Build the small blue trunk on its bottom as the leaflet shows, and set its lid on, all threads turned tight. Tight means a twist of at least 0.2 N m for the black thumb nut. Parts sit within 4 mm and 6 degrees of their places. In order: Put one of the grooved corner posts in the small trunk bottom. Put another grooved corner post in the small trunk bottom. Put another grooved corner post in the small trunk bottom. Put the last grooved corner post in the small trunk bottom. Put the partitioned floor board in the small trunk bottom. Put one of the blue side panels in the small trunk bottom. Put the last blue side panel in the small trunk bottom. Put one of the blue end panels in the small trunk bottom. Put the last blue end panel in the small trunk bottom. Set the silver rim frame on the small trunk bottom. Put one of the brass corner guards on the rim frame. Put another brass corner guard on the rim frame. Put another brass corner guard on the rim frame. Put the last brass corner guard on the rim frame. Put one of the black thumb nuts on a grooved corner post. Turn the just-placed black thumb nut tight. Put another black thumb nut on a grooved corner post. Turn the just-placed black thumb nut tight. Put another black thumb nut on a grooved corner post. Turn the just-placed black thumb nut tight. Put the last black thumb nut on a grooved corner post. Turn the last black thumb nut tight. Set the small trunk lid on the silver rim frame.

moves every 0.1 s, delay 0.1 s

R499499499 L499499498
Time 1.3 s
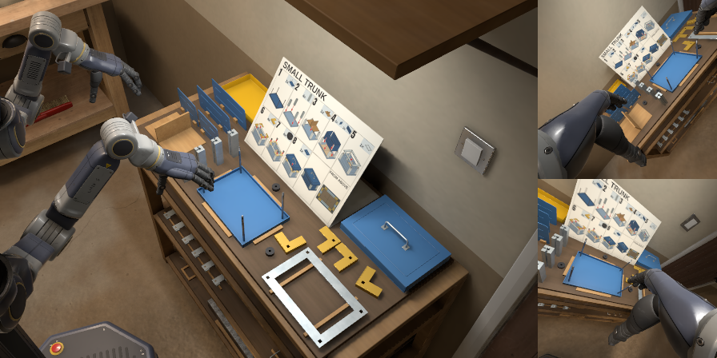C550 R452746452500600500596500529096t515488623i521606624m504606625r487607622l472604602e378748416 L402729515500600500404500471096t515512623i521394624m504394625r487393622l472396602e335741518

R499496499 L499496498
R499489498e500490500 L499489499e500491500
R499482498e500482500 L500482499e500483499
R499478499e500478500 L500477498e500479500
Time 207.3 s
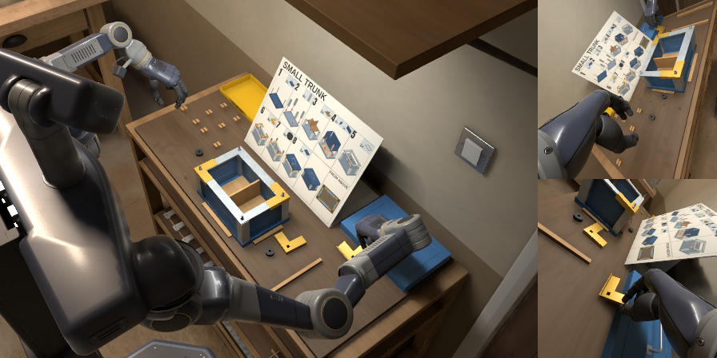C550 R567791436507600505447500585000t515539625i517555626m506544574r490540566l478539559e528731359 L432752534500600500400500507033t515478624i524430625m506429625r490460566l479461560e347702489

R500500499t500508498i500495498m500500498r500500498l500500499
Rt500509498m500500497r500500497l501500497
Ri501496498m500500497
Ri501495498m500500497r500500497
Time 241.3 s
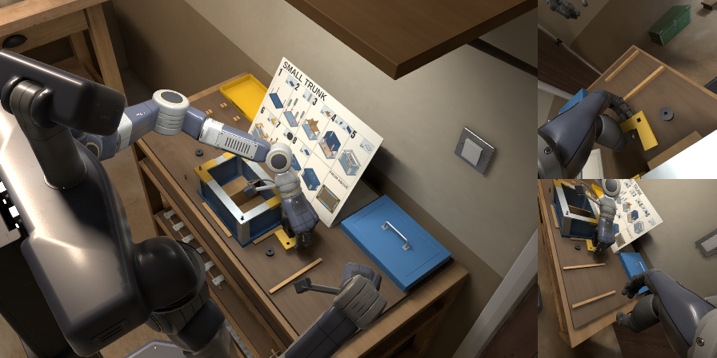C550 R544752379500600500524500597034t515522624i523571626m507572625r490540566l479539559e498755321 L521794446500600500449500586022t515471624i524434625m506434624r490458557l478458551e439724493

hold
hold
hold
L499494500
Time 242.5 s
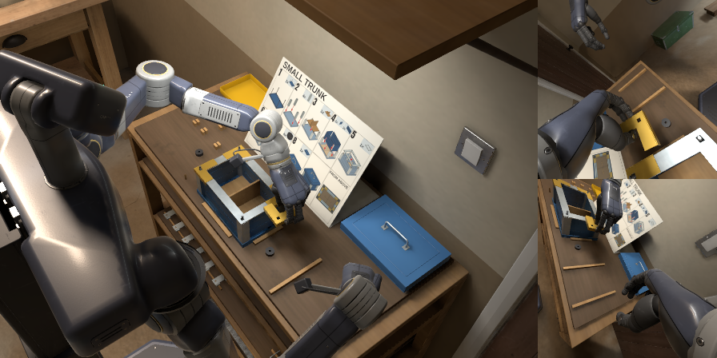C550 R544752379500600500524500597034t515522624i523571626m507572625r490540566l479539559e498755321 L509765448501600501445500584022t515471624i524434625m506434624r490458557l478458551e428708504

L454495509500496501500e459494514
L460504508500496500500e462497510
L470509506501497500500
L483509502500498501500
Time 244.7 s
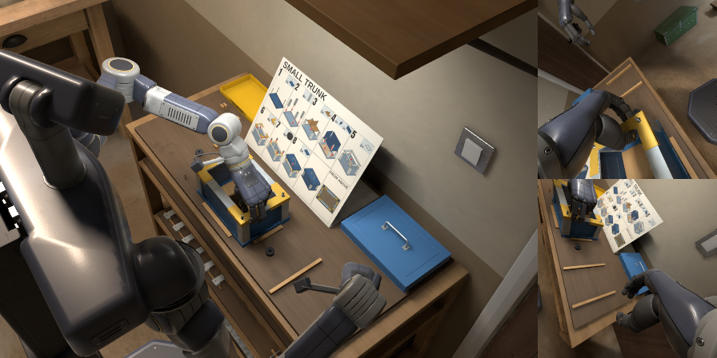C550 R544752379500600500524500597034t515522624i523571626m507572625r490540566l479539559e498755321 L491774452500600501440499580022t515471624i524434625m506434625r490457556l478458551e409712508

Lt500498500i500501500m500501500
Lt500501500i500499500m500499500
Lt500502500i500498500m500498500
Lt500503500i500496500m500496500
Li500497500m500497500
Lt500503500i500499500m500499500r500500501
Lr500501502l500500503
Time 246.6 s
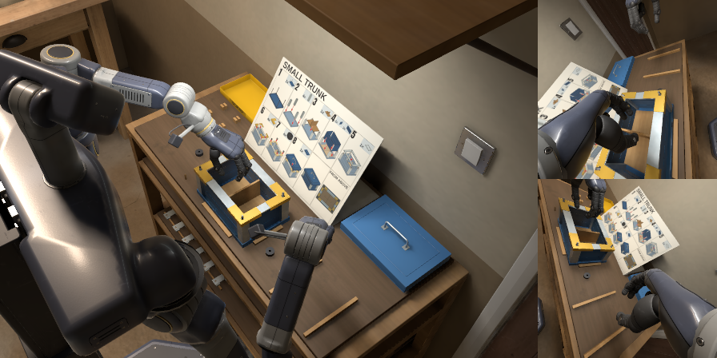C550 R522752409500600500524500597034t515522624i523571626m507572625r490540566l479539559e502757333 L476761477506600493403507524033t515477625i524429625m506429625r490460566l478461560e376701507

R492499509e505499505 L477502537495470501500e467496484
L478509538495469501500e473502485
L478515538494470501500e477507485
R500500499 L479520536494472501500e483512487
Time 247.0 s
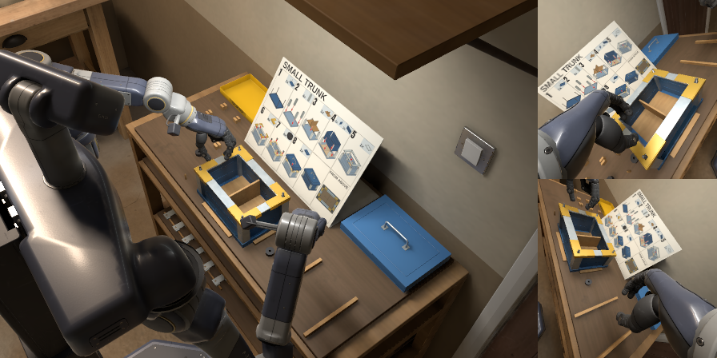C550 R520752413500600500525500597034t515522624i523571626m507572625r490540566l479539559e504756336 L466764496510599487404506471033t515477625i524429625m506429625r490460566l478461560e358701498

L480525532495474502500
L485532524496480502500
L490537517497487501500
L495539508499493501500
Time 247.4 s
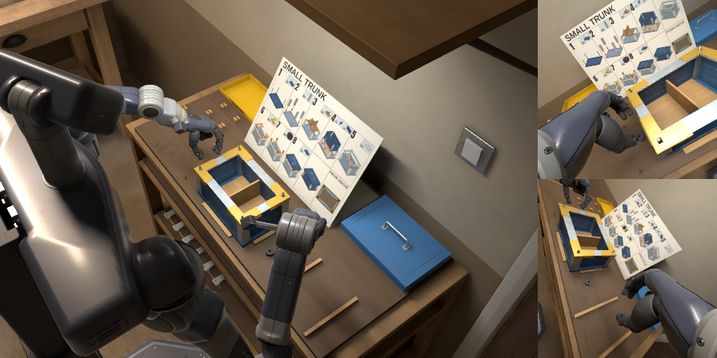C550 R520752413500600500525500597034t515522624i523571626m507572625r490540566l479539559e504756336 L459778507512598483418500443033t515477625i524429625m506429625r490460566l478461560e354711493

L498536502e505524496
L499525499e504514498
L499514498e503508499
L500506499
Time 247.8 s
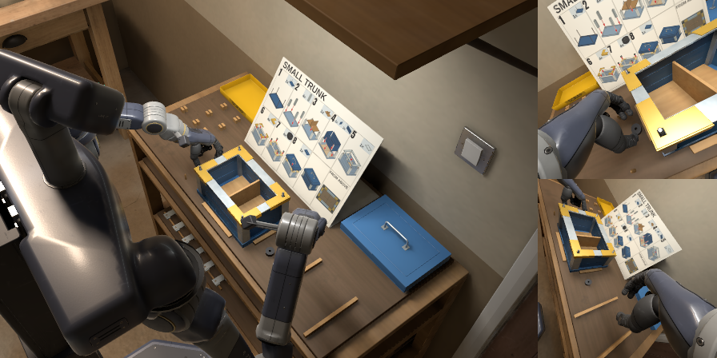C550 R520752413500600500525500597034t515522624i523571626m507572625r490540566l479539559e504756336 L459790508512598483419500442033t515478625i524429625m506429625r490460566l478461560e356718492

hold
hold
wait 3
R500500497 L500499498
hold
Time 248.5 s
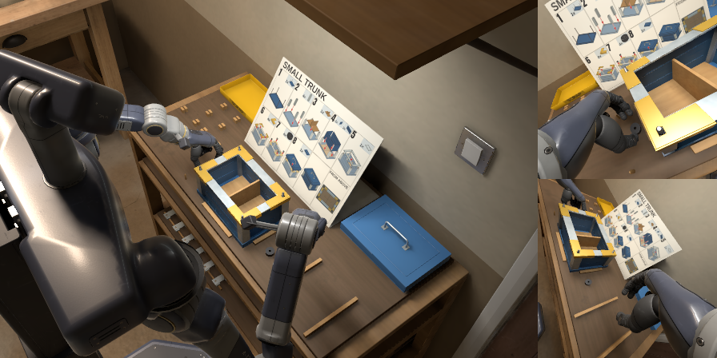C550 R520752413500600500525500597034t515522624i523571626m507572625r490540566l479539559e503756336 L459790508512598484419500442033t515477625i524429625m506429625r490460566l478461560e356719492

L500499498
hold
hold
L500502500
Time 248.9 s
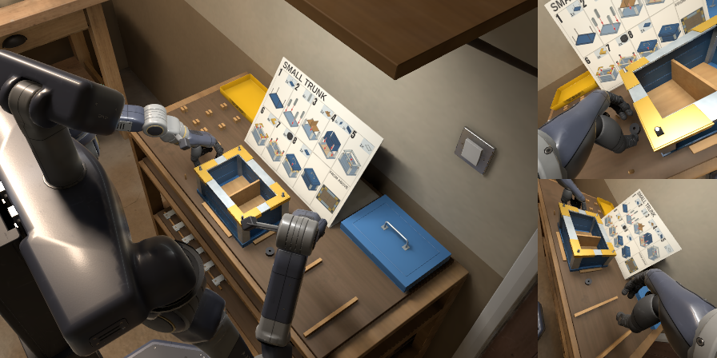C550 R520752413500600500525500597034t515522624i523571626m507572625r490540566l479539559e503756335 L459790508512598484419500442033t515478625i524429625m506429625r490460566l478461560e356719492

L499505500
L499509499
L499512499
L500512499
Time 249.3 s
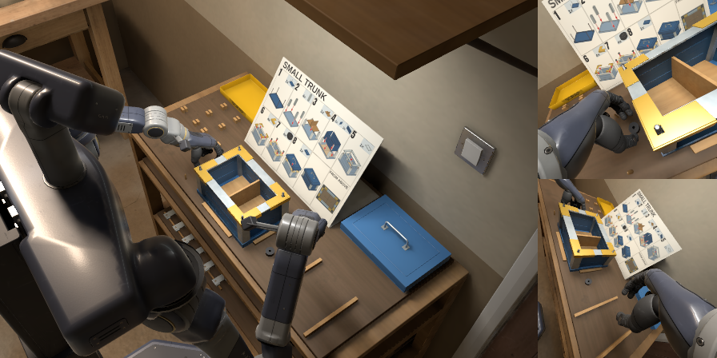C550 R520752413500600500525500597034t515522624i523571626m507572625r490540566l479539559e503756335 L459794508512598483419500442033t515477625i524429625m506429625r490460566l478461560e356721491

L500511499
L499508499500500500500
L499504499
hold
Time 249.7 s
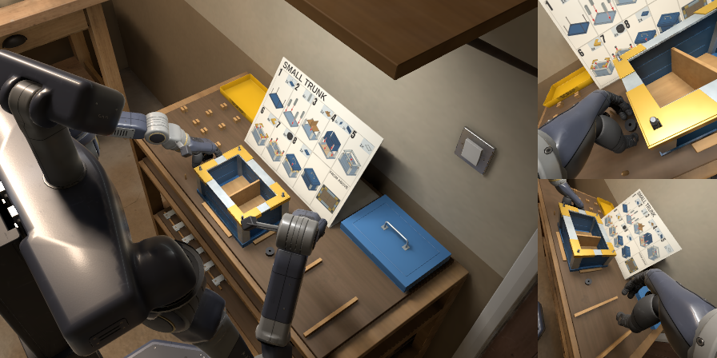C550 R520752413500600500525500597034t515522624i523571626m507572625r490540566l479539559e503756335 L459798508512598483419500442033t515478625i524429625m506429625r490460566l478461560e357723491

hold
Lt500495500i500504500m500503500
Lt500494500m500504500
Li500504500
Lt500495500i500504500m500504500
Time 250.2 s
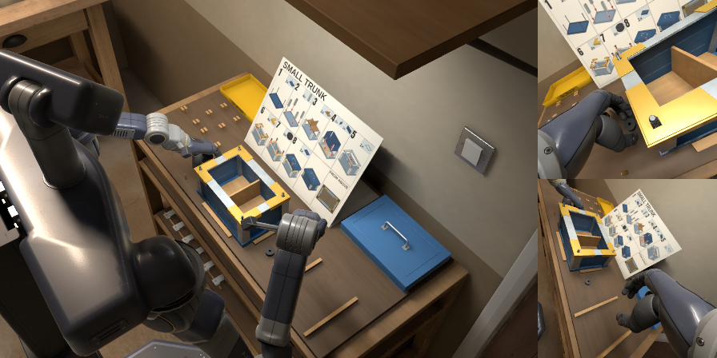C550 R520752413500600500525500597034t515522624i523571626m507572625r490540566l479539559e503756335 L459798508512598483419500442026t515473625i524432625m506432625r490460566l478461560e357724491

Lt500495500i500504500m500504500
Li500504500m500504500
Lt500501500i500505500m500499500
Lt500497499i499501500m500501500
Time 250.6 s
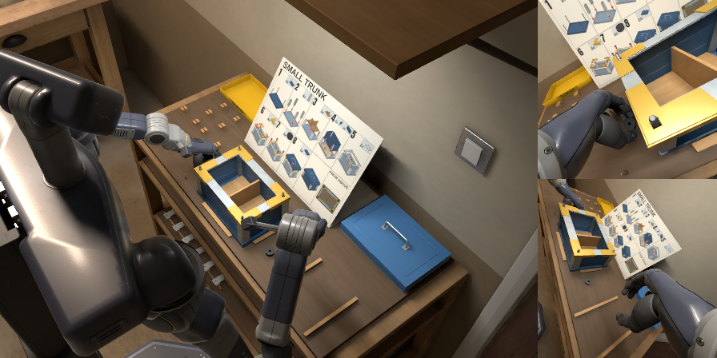C550 R520752413500600500525500597034t515522624i523571626m507572625r490540566l479539559e503756335 L459798508512598483419500442019t515470625i524436625m507435625r490460566l478461560e357724491

Lt501492498i499502499m500502499r500500499l501500499
Lt501489497i499502499m500504499r500500497l501500497
Lt501492498m500503499
Lt501492498m500504499r500500497
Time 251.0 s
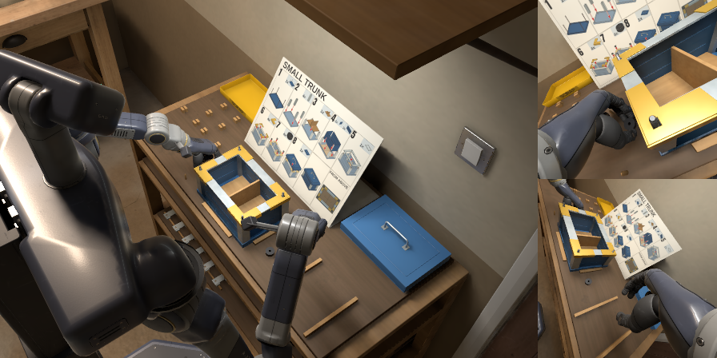C550 R520752413500600500525500597034t515522624i523571626m507572625r490540566l479539559e503756335 L459798508512598483419500442018t515468624i524436625m507435625r490460564l479461558e357724491

Li499504499r500500497l500500498
L500495499l501500498
L500490499t500493498r500500497l501499498
L499486499i500504499r500500497l500499498
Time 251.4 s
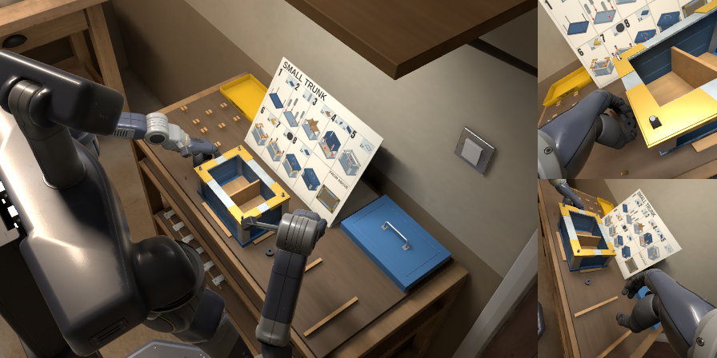C550 R520752413500600500525500597034t515522624i523571626m507572625r490540566l479539559e503756335 L459797508512598483419500442018t515468624i523436625m507435625r490460561l479460555e357723491

L499485499
L500489499r500499498l500500498
hold
Li499503499m499504498r500499498l500499498
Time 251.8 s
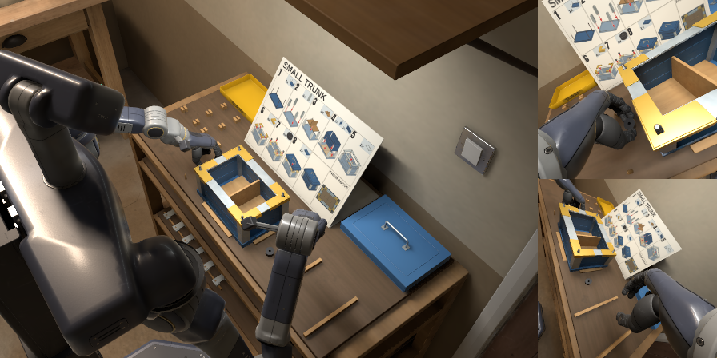C550 R520752413500600500525500597034t515522624i523571626m507572625r490540566l479539559e503756335 L459792508512598483419500441018t515468624i524436625m507435625r490460558l479460553e356720491

hold
L499499499
L499494499r499498499
L500487499
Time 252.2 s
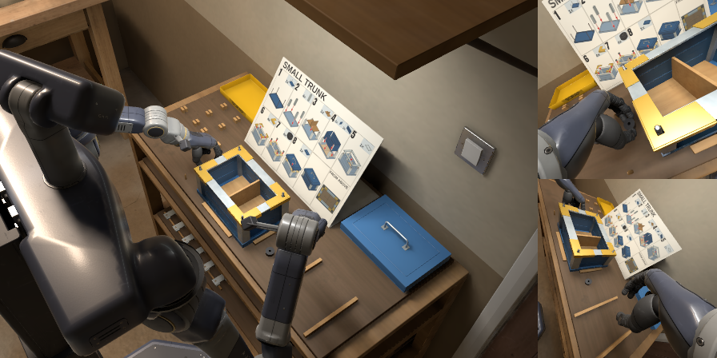C550 R520752413500600500525500597034t515522624i523571626m507572625r490540566l479539559e503756335 L459792508512598483419500442018t515469624i523436625m506435625r490459557l478459551e356720491

L500476499e498484505
L500466498e497475507
L499458496500501500500
L499455493500503500500
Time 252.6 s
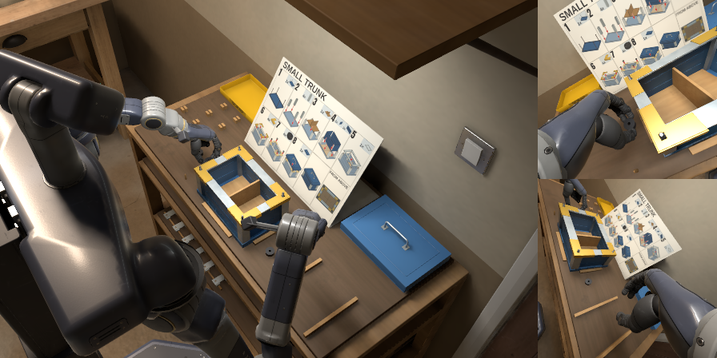C550 R520752413500600500525500597034t515522624i523571626m507572625r490540566l479539559e503756335 L459780508512598483419500442018t515469624i523436625m506435625r490457556l478459551e354710493

L496463484501507501500t501492498i500504499
L494475475502512501500t501491498m500505499
L494488470503515501500t501490497
L493497469502515502500t501489497i499505498m500505498
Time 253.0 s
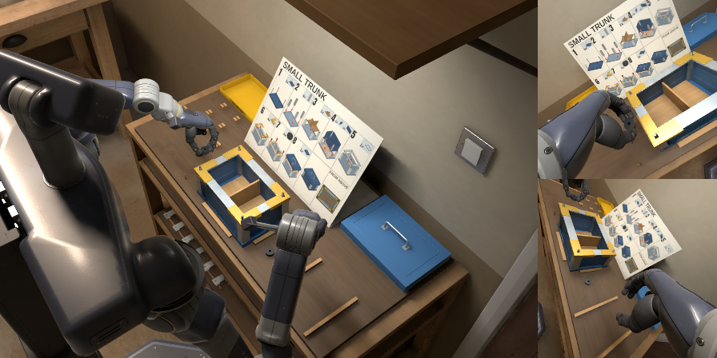C550 R520752413500600500525500597034t515522624i523571626m507572625r490540566l479539559e503756335 L457766500509598485412500453017t515468624i524436625m506435625r490457556l478459551e351701493

L495500476501511501500t501491498i499504499m500505498e500491500
L497500486501506501500e500494501
L498500493500503500500t500493498i499503499m500504498
Lm500504499
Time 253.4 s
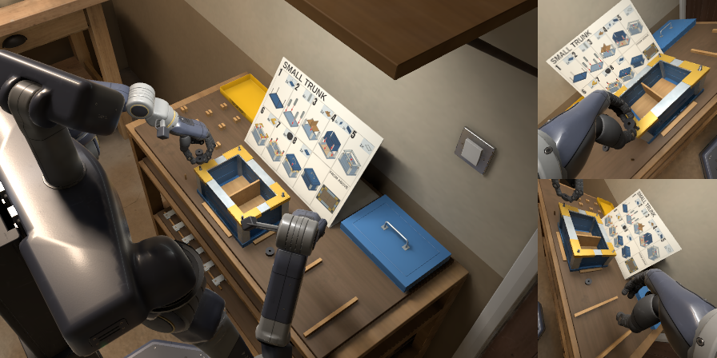C550 R520752413500600500525500597034t515522624i523571626m507572625r490540566l479539559e503756335 L455766491504599486406499466017t515468624i524437625m506435625r490457556l478459551e351699492

hold
hold
L500500499499500501500
L500501499498500502500
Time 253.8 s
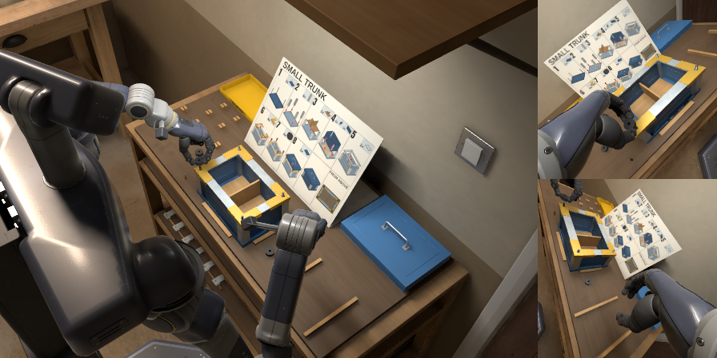C550 R520752413500600500525500597034t515522624i523571626m507572625r490540566l479539559e503756335 L455766491505599485406500467018t514469624i523436625m506435625r490457556l478459551e351699492

L500501499
L500501499499501501500
hold
hold
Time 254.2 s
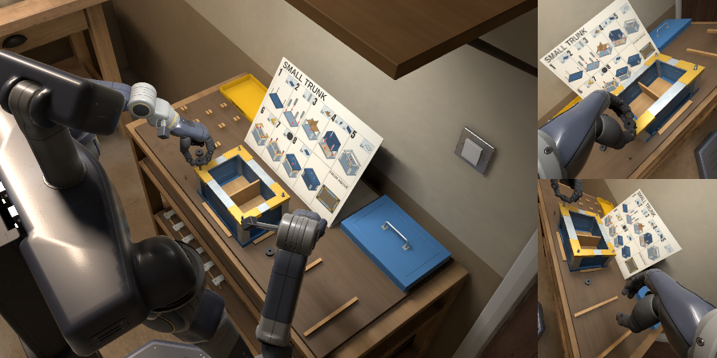C550 R520752413500600500525500597034t515522624i523571626m507572625r490540566l479539559e503756335 L455767491502598483405497468018t514469624i523436625m506435625r490457556l478459551e352698493

hold
L499499498502501499500
L499499498503502499500
L499499498503502499500
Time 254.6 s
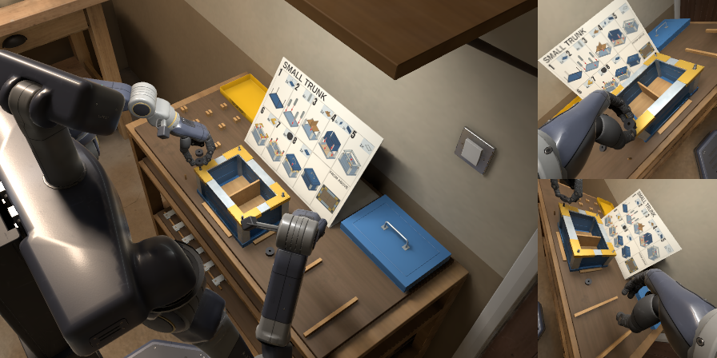C550 R520752413500600500525500597034t515522624i523571626m507572625r490540566l479539559e503756335 L455767491503599484405498469018t514469624i523436625m506435625r490457556l478459551e352699493

L500499498503502499500
L500499498502501499500
hold
hold
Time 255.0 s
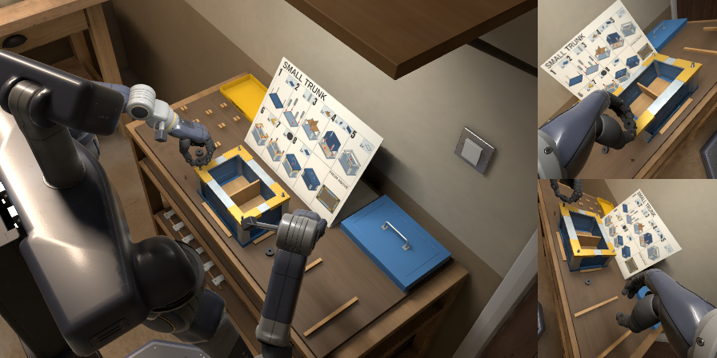C550 R520752413500600500525500597034t515522624i523571626m507572625r490540566l479539559e503756335 L455766491504599488404500470018t514469624i523436625m506435625r490457556l478459551e351699493

hold
L499500499500503500500
L499500499500505501500
L500500499500506501500
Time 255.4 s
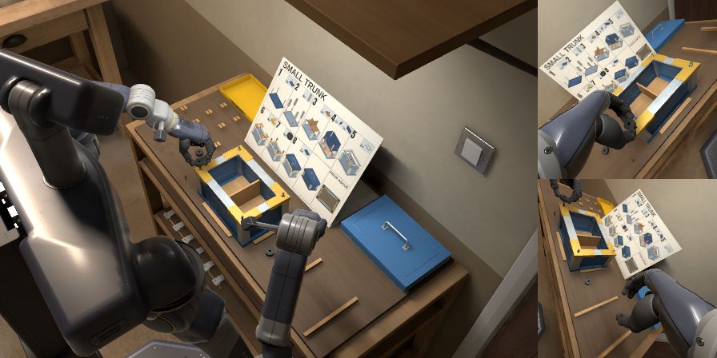C550 R520752413500600500525500597034t515522624i523571626m507572625r490540566l479539559e503756335 L455767491503599488403499474018t514469624i523436625m506435625r490457556l478459551e351698493

L500500499500506501500
L500501500500505501500
L499501500500505500500e505495503
L499502499500504500500e502497502
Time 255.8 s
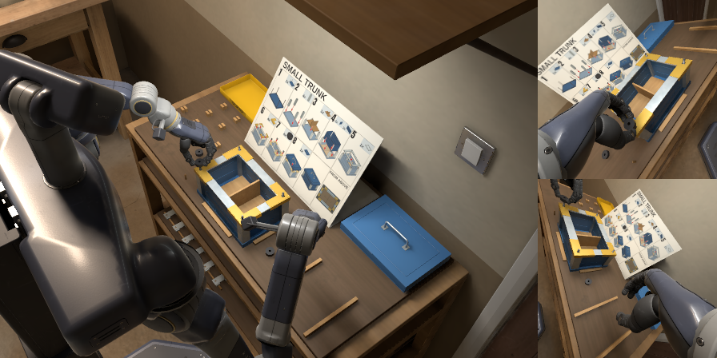C550 R520752413500600500525500597034t515522624i523571626m507572625r490540566l479539559e503756335 L455767491501599487402498483018t514469624i523436625m506435625r490457556l478459551e353697494

L499503499e502503501
L500503498
L500503499
R500499499 L500503499i500503500m500505498
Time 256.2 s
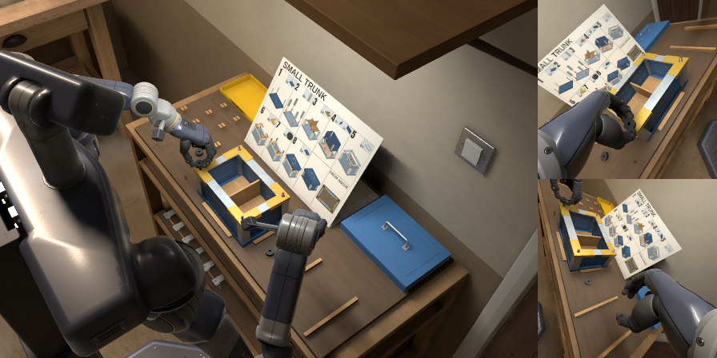C550 R520752413500600500525500597034t515522624i523571626m507572625r490540566l479539559e504757335 L455769491500599487401498484018t514469624i523436625m506435625r490457556l478459551e353697494

L499504499
L499504499
L499503499
hold
